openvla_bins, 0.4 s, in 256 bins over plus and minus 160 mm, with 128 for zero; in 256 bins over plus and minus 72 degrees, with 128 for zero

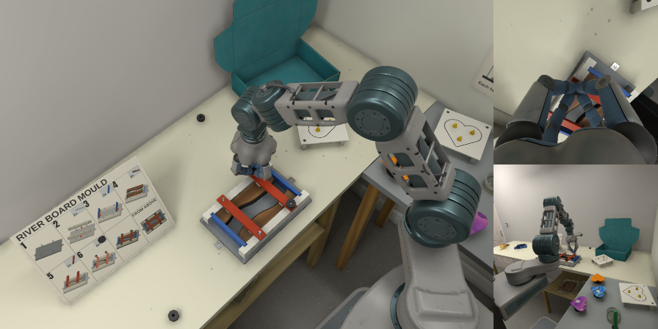R 19 7 1157, 3 48 87, 55 72 -42, 10, tips 0 -12 154, 12 0 155, 0 17 156, -16 0 156. Base. Camera 1049, -1 -56 -83

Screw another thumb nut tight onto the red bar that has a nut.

128 129 128 140 130 127 0 128 128 128 128 128 128 128 128 128 128 128 128 128 128 128
